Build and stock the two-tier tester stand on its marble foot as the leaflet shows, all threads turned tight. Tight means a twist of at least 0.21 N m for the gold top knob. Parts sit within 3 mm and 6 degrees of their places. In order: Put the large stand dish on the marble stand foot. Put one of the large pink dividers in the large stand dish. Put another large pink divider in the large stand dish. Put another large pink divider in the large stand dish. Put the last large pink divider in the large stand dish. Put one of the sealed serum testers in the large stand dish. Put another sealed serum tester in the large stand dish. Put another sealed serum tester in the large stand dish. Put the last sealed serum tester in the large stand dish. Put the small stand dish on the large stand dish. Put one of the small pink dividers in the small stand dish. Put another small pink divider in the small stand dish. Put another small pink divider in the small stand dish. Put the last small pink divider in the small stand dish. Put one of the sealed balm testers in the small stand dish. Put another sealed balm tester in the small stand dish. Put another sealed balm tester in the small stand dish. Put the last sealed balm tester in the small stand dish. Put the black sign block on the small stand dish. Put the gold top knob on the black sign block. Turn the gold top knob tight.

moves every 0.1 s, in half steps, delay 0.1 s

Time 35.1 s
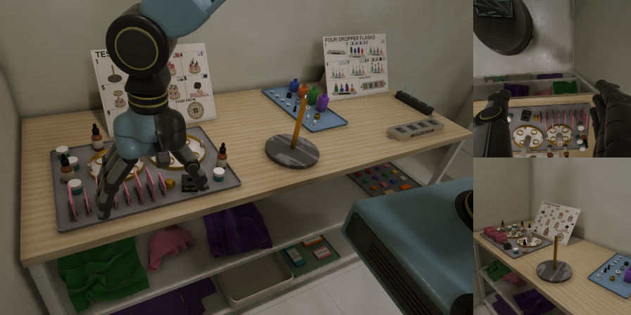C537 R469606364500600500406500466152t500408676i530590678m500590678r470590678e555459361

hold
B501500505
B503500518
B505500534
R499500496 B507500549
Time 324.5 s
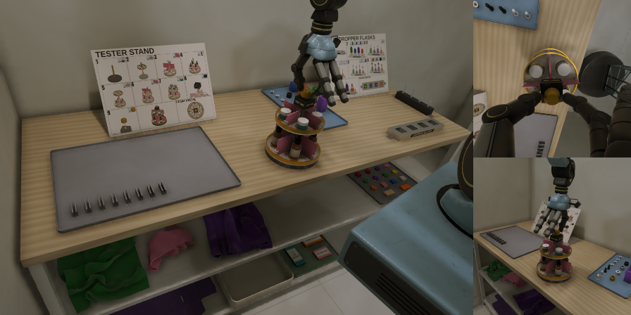C537 R566606494501600496557496418038t500468675i530623659m500530678r470624657e623467425

Rt500506501m500492500
Rt500509500m500490500e511506505
Rt500505500m500494500
R500500500t500501500m500498499e511506505
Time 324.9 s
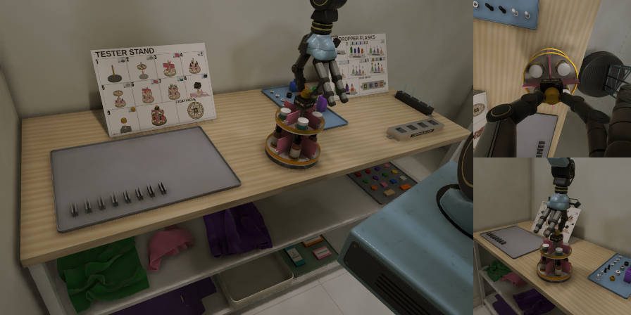C537 R566606494501600496557496418028t500473676i530622659m500525679r470624657e624468426

Rt500512496i500501499m500481493r500498502e506504503
Rt500523491i500497502m500464483r500494505
R500500500500504500500t500531485i500494505m500453474r500493506
R500498500500520500500i500493506r500492506
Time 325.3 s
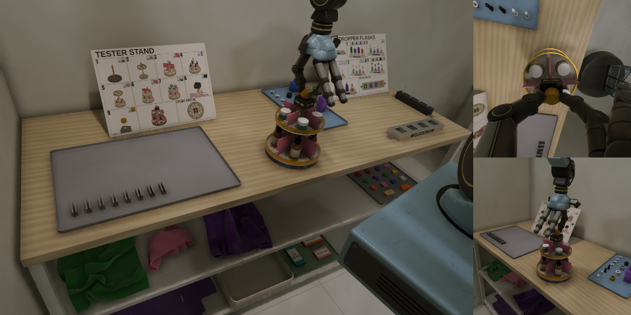C537 R566606494501600496557496418025t500475676i530618663m500523678r470621660e626469426

R500498500500542500500t500530486i500494504m500454474r500492506
R502498500500570500500i500495503r500492506
R502498498500592502500i500495503r500492505
R502498498502602502500i500493504r500492505
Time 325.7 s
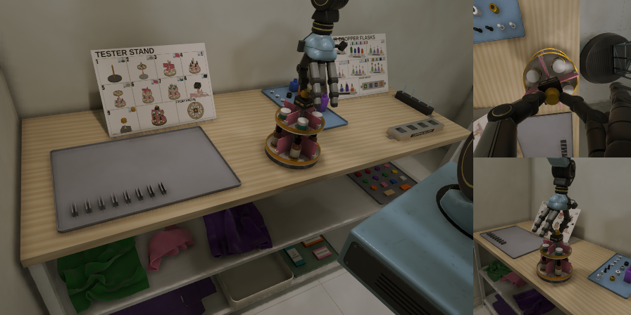C537 R566606494500600496522496403024t500476675i530610669m500523678r470612668e623467425

R502498498502602502500i500492505r500492505
R502498498500600502500i500493504r500492505
R502498498500600502500
R502498498500598500500
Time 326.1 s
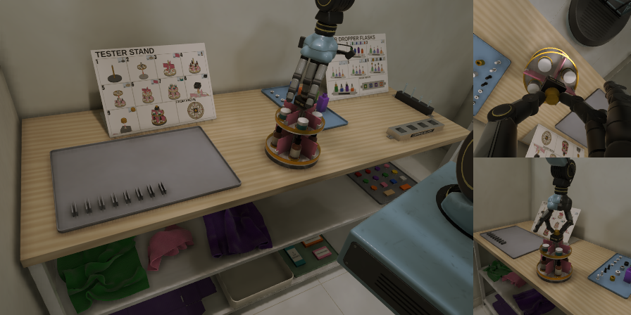C537 R566606494496600498450496413024t500476675i530602674m500523678r470602674e616463420

R500498498500598500500i500497501r500499500
R502498498500596500500
R501498496502594502500i500497501r500499500
R499498496502592500500i500496501r500497501
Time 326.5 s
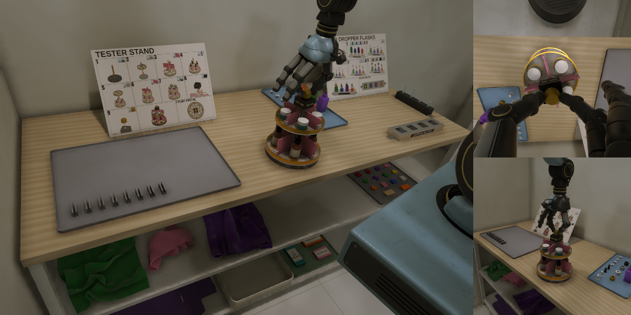C537 R566606494495600502406496467024t500476675i530598675m500523678r470599675e608460416

R500498498500594500500
R500500498500592502500i500498501r500497501
R500500498502590502500
R500498498502590500500
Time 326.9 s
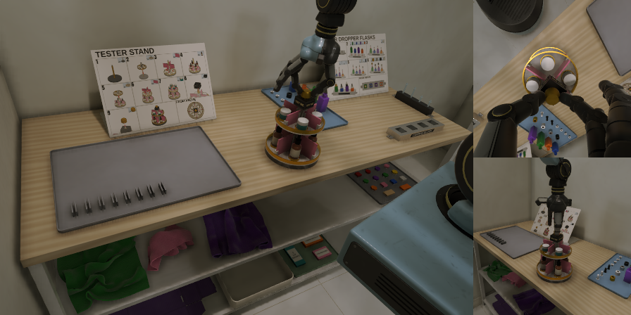C537 R566606494496600506406495534024t500476675i530595676m500523678r470596676e600458411

R500500498500590500500
R500500498500588502500
R500498498500590502500
R500500498500592500500
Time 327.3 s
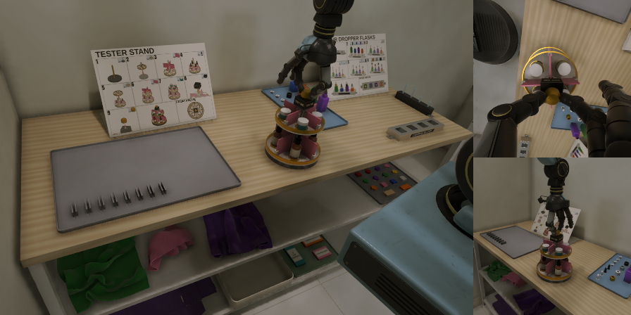C537 R565606494500600507446494584024t500476675i530594676m500523678r470595676e591458408

R500500498500592500500
R500500498502594500500
R500500500502594500500
R500500500502596500500
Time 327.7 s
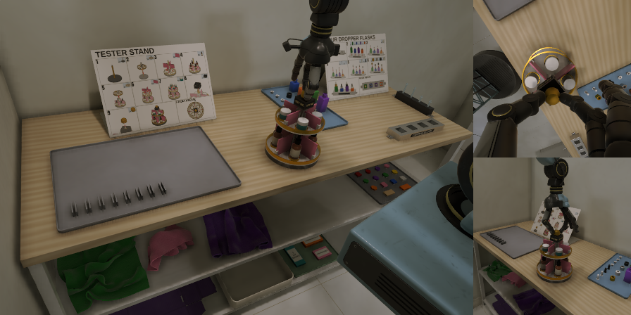C537 R565606494504600506511493599024t500476675i530594676m500523678r470595676e582459406

R500500500500596502500
R500500500500598502500
R502500500502598500500
R502500500502600500500
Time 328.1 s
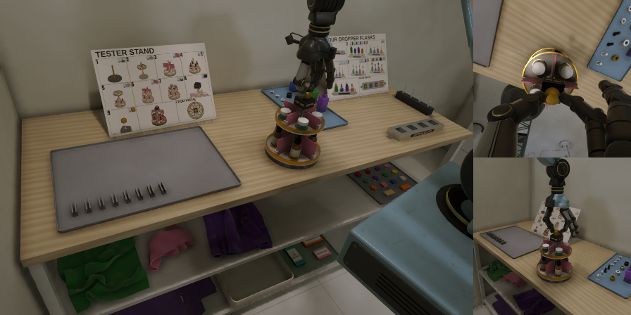C537 R565606494506600503573494568024t500476675i530594676m500523678r470595676e573461405

R502500500502602500500
R502500500500602500500
R502500500500602500500
R502500500500602502500
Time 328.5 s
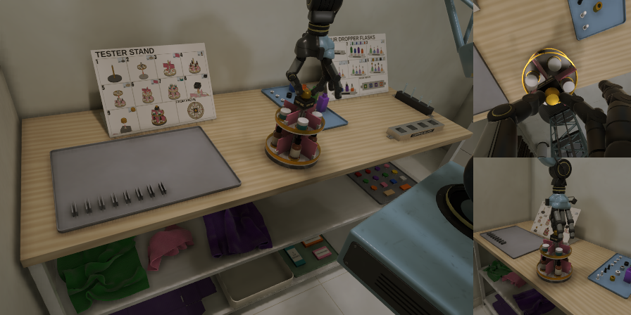C537 R565606494506600499600494500024t500476675i530594676m500523678r470595676e563465404

R502500498502602502500
R502500498500602500500
R502500498500604500500
R502500498500604500500
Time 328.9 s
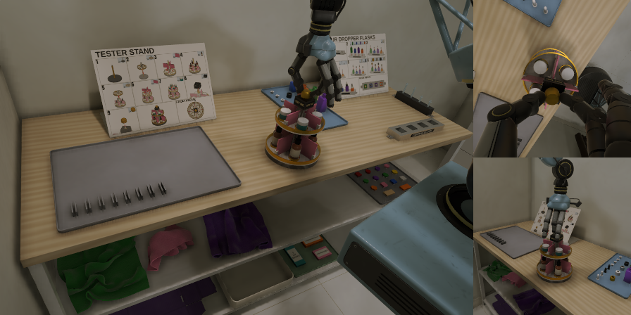C537 R565606494503600496573496432024t500476675i530594676m500523678r470595676e555469403

R502500498500602502500
R502500498500602502500
R502500498500596500500
R502500498500578500500e443534486
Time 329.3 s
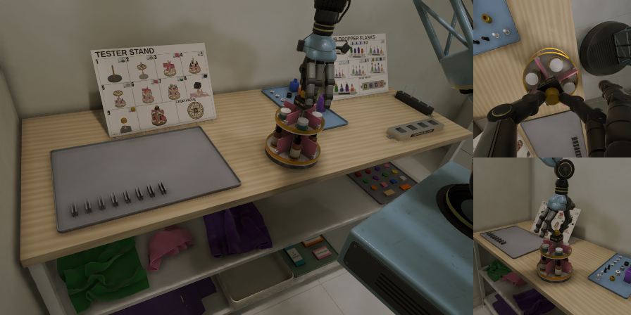C537 R566606494498600496507496400024t500476675i530594676m500523678r470595676e548473402

R502500498500554500500e438540486
R500500498502526500500
hold
hold
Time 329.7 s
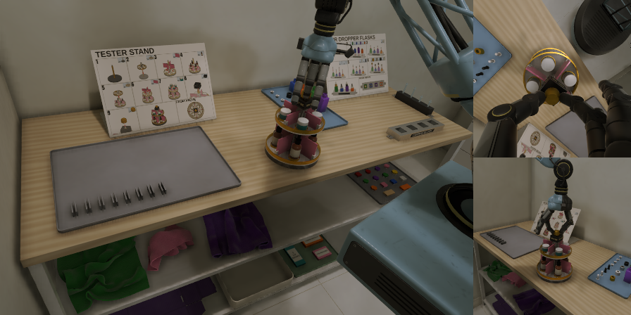C537 R566606494497600498473497404024t500476675i530594676m500523678r470595676e538479400

Rt500527488m500457477r500499500
Rt500512496m500479493
Rt500499500m500499500r500501500
Rm500501500r500501500
R500500500500500500500
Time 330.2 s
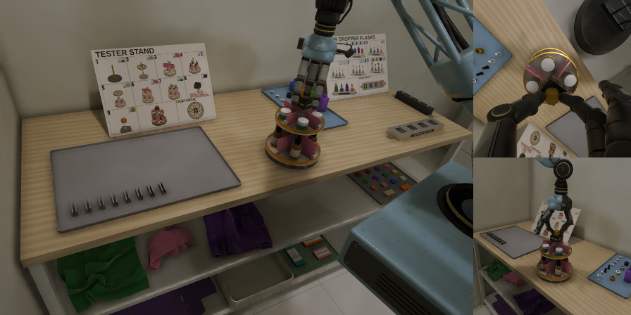C537 R566606494497600498474497403026t500474676i530594676m500523678r470595676e538479400

Rt500500499
Rt500499500m500501500
Rt500495500i500506497m500505500r500505497
Rt500494500i500516491m500506499r500516491
Ri500520489m500504499r500520488
Rt500498500i500520488m500501500r500519488
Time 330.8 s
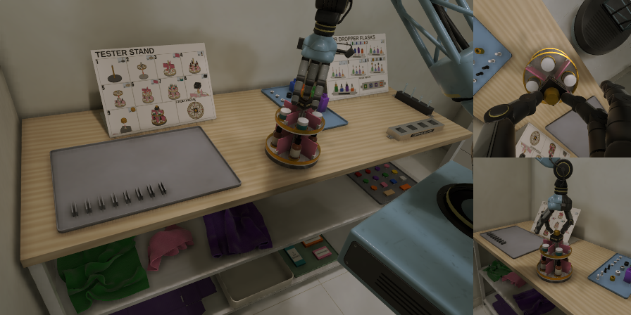C537 R566606494497600498474497403036t500469676i530600673m500529678r470601673e538479400

R500498500500488500500i500514489r500514490e486514498
R500498500500470500500t500501500i500508493r500509493e479518497
R498498500500446500500r500505495
R500498502498428498500i500503497r500503497
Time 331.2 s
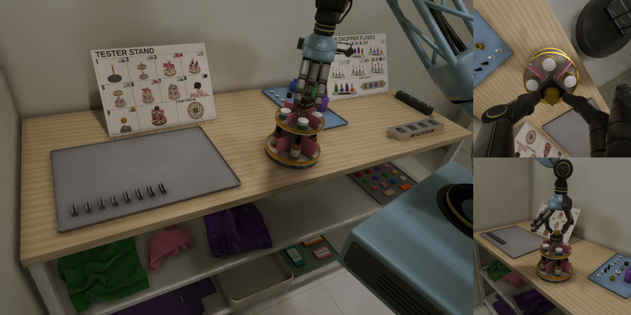C537 R565606494497600497484497401039t500467676i530619662m500530678r470621660e535481399

R502498502498418498500i500503497
R498500500500414500500
R498500500500414500500i500503497e543470506
R500498500500414500500
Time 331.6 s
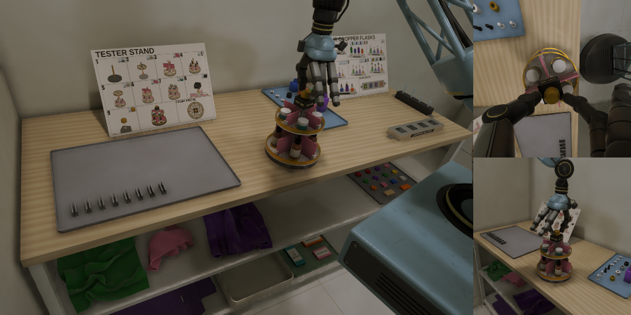C537 R565606494500600496540496408039t500468676i530617664m500530678r470624657e541477401

R498498502500416498500i500505496
R496498501500416498500
R498500498500416498500i500505496
R500500500498414500500i500505496
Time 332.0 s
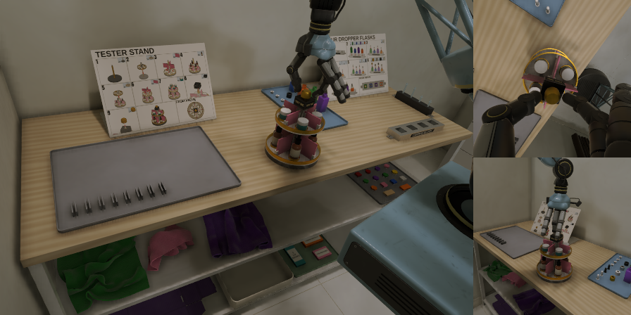C537 R565606494504600497586495449039t500468676i530619662m500530678r470624657e549472402

R500500498498414500500i500504496
R498498500500416500500
R500500498500416500500i500504496
R500498498500416500500
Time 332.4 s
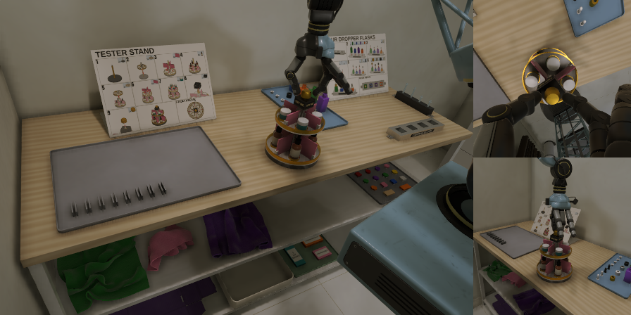C537 R565606494506600499599494510039t500468676i530621660m500530678r470624657e557467402

R500500498500414498500
R500498498500414498500
R502500498498416500500
R502500498498416500500
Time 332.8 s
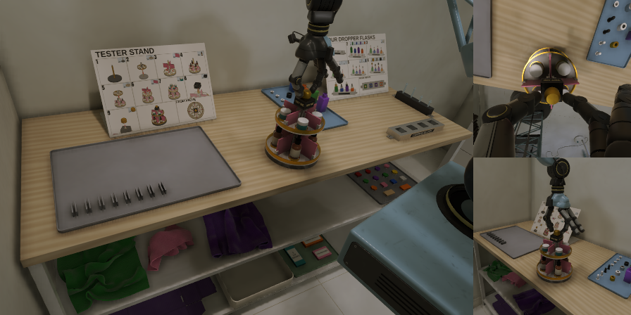C537 R565606494507600502574493566039t500468676i530621660m500530678r470624657e565463403

R502500500500416500500
R500498498500414500500
R502498498500414500500
R502500498498416498500
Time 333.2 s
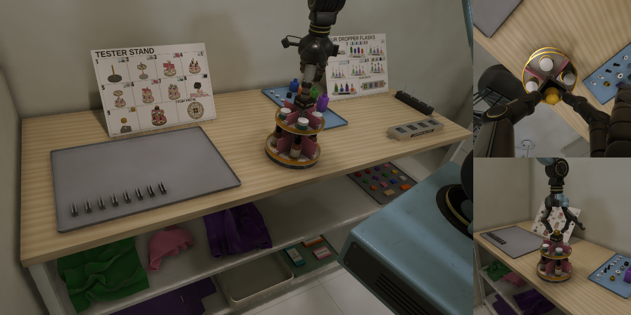C537 R565606494505600505521494597039t500468676i530621660m500530678r470624657e574460404

R502500500498416500500
R500500500500416500500
R504500499500414500500
R502500500500414500500
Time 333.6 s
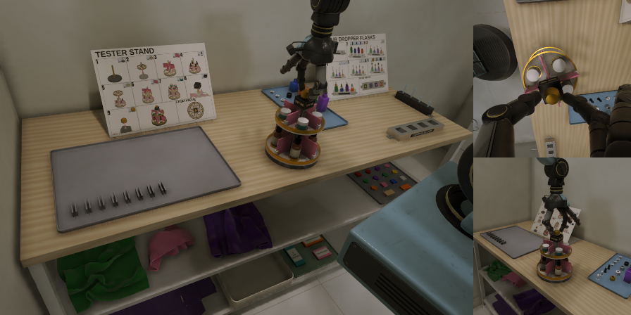C537 R565606494502600506460495592039t500468676i530621660m500530678r470624657e582458406

R502500500498416500500
R502498500498416498500
R502498500500414498500
R500500500500414500500
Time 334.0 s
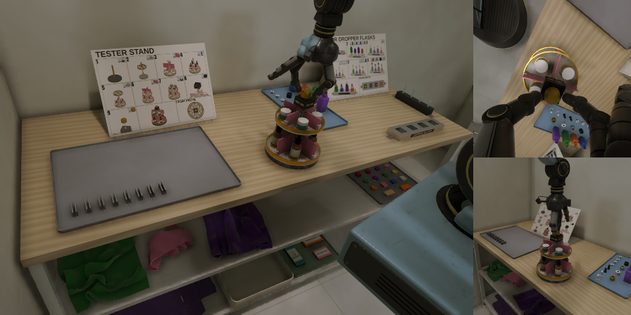C537 R566606494499600506414496551039t500468676i530621660m500530678r470624657e591458408

R502500502498416500500
R503500504498416500500
R500500502498416500500
R500500500500414500500
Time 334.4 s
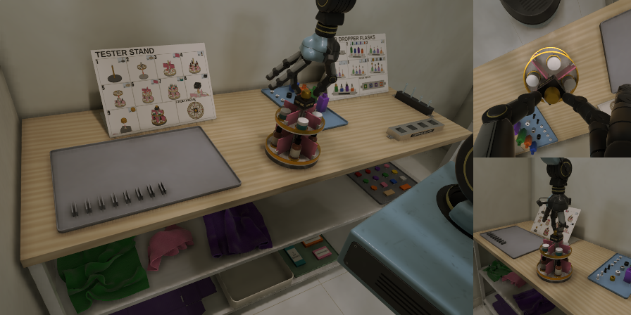C537 R566606494496600503401497490039t500468676i530621660m500530678r470624657e599458412

R500500502500414500500e527506517
R500500502498416500500
R500500502498416498500i500505496
R500500502500414498500
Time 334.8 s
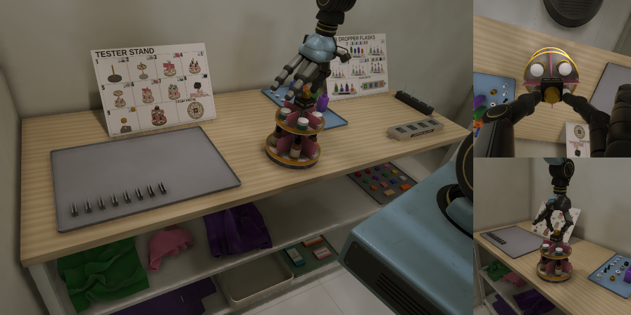C537 R566606494496600500425497434039t500468676i530621660m500530678r470624657e605460415

R500500500500414500500i500503497
R500500500498416500500
R500500502498428500500
R498500502500446500500
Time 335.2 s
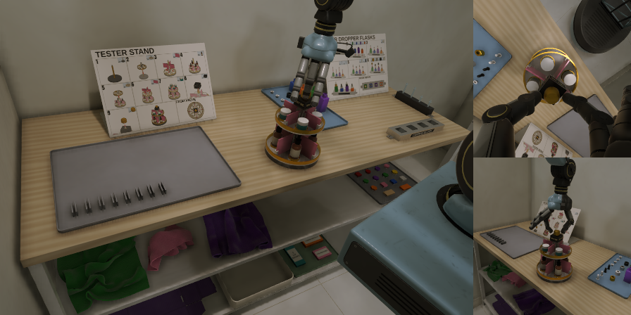C537 R566606494497600497479497402039t500468676i530625657m500530678r470624657e611462419

R498500498500468500500
R500500498
R502500500500498500500
hold
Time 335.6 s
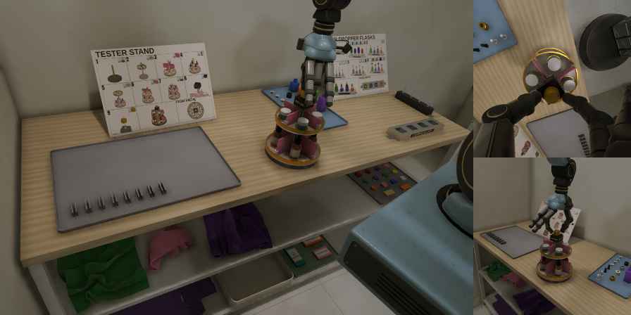C537 R566606494498600496506496400039t500468676i530625656m500530678r470624657e614463421

R500500500m500499500
R500502500t500504500m500495500
R500504500t500507500m500492500
Rt500510500m500495500
Rt500504500m500494500
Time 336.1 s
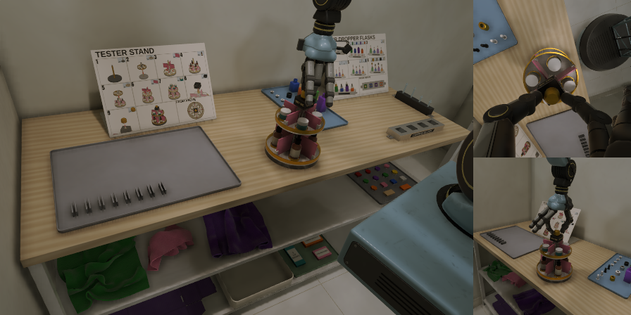C537 R566606494498600496506496400032t500471676i530625656m500526678r470624657e614463421

Rt500501500i500499501m500496499
Rt500512495i500495504m500477491r500496503
Rt500524490i500493506m500462481r500494505
Rt500530486i500493506m500455475r500492506
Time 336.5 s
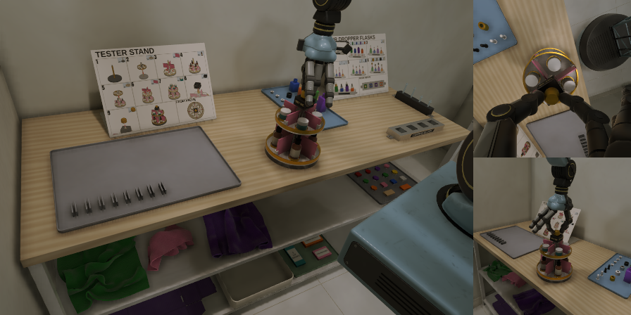C537 R566606494498600496506496400026t500474676i530622659m500523678r470622658e614463421

R500500500500512500500i500492506r500492506
R500498500500530500500i500492506r500492506
R500498500500554500500t500529487i500492506r500492505
R502500500502574500500i500492505r500492505
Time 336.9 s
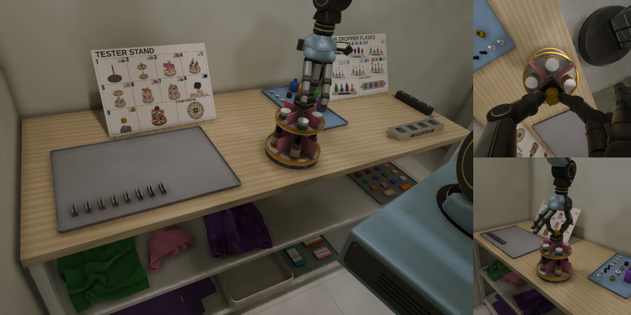C537 R566606494498600496491496400024t500475675i530613666m500522678r470613666e613463421

R502498498502584500500i500492505r500492505
R502498498502586502500i500492505m500455475r500493504
R502500498500586502500i500492505r500493504
R502498498500586500500r500494504
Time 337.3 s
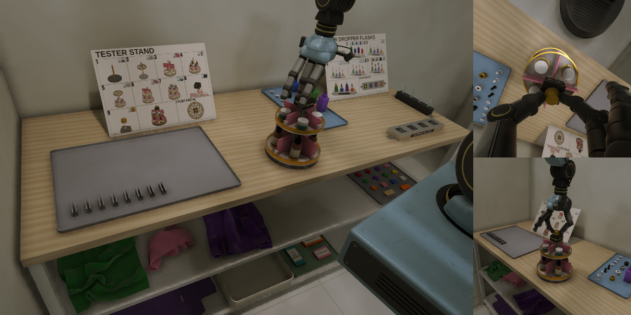C537 R566606494495600499436496423024t500475675i530604672m500522678r470604671e608461417

R500500498500586500500r500495503
R500500498502586500500i500499500r500494503
R502500498502586500500
R500500498500586500500
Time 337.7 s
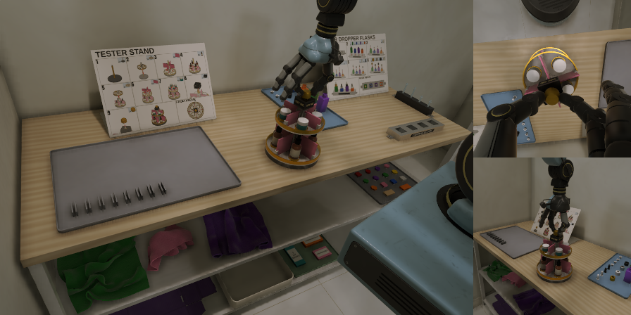C537 R566606494495600503403496476024t500475675i530599675m500522678r470597675e601459414

R500500498500586500500i500497501
R500500498500586500500
R500500498502586500500
R500500498502586500500
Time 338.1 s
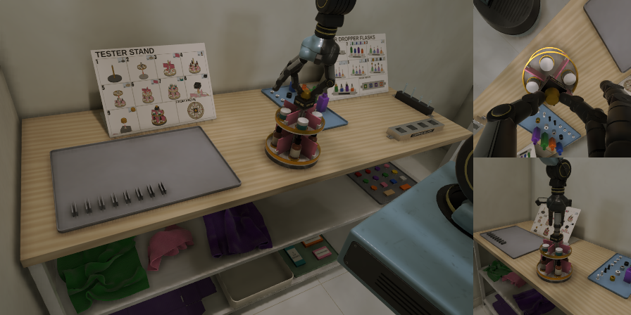C537 R565606494497600505408495538024t500476675i530596676m500523678r470595676e594458410

R500500498500586500500
R500500498500586500500
R500500498500586500500
R500500498500586500500
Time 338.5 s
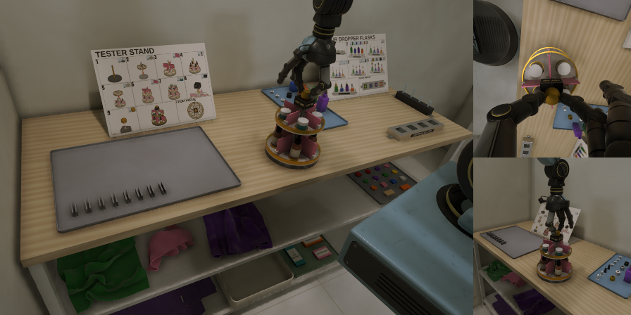C537 R565606494500600507448494585024t500476675i530596676m500523678r470595676e586458407

R500500500500586500500
R500500500500586500500
R500500498500586500500e450512487
R500500500500586500500
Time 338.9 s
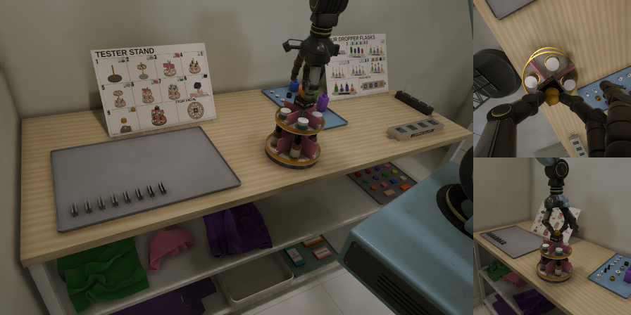C537 R565606494503600505509494599024t500476675i530596676m500523678r470595676e577460405

R500500500502586500500
R500500500502586500500
R500500500500586500500
R500500500500586500500
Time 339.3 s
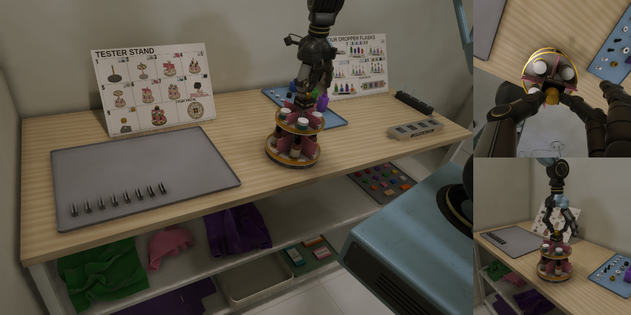C537 R565606494506600503566494575024t500476675i530596676m500523678r470595676e567462403

R500500500500586500500
R500500500502586500500
R500500500500574500500
R500500498500556502500
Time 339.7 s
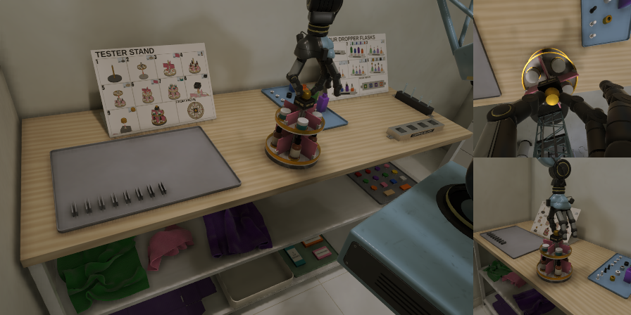C537 R565606494506600500597494522024t500476675i530596676m500523678r470595676e559466403

R500500498500534500500
hold
R500500498500502500500
hold
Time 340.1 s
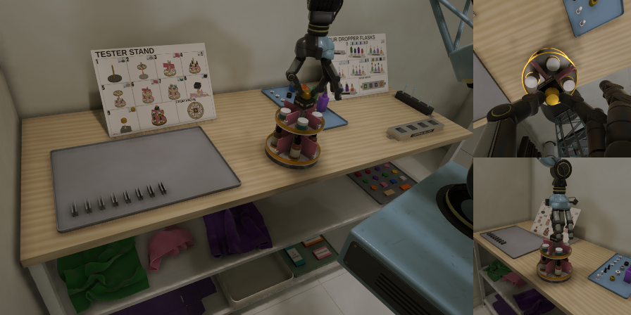C537 R565606494506600498600494501024t500476675i530596676m500523678r470595676e555468402

hold
R500500498500506500500
R500500498500516500500
R500502498500528500500
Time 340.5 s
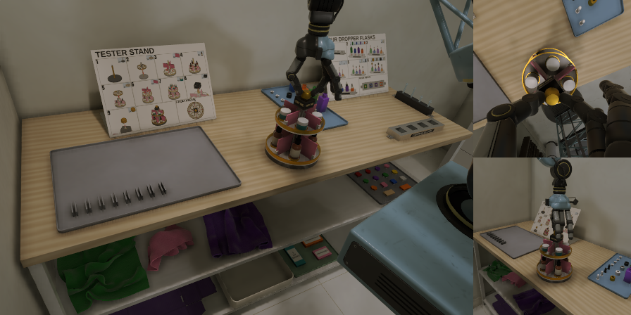C537 R565606494505600498600495498024t500475675i530596676m500523678r470595676e555468402

R500504500500540500500
R500504500500546500500
R500504500498548500500
R500504500498548500500
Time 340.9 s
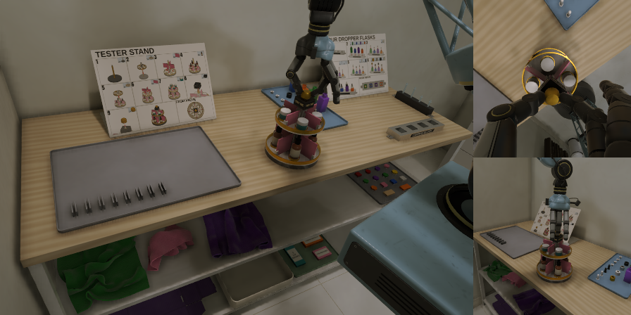C537 R565607494505600497595495470024t500476675i530596676m500523678r470595676e552470402

R500504500500548500500
R500504500500548500500
R502504500500548500500
R502504500500540500500
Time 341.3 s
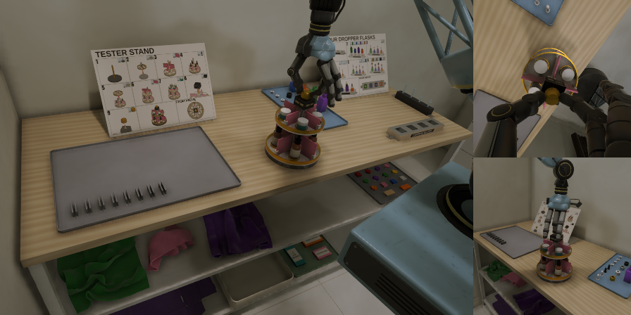C537 R565607494503600495579495439024t500475675i530596676m500523678r470595676e548473403

R500504500500532500500
R500504500500522500500
R500504500500514500500
R500504500500508502500
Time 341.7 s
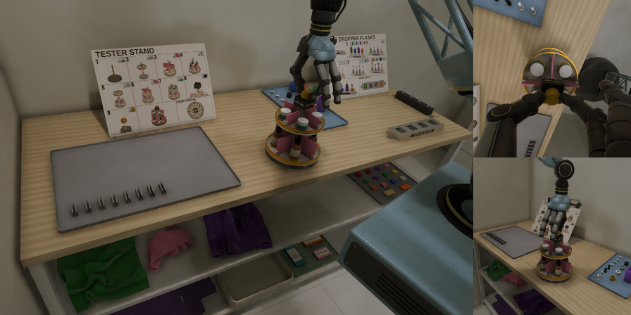C537 R565607494502600495566495425024t500476675i530596676m500523678r470595676e546475402

hold
R500504500498504500500
hold
R500504500500502500500
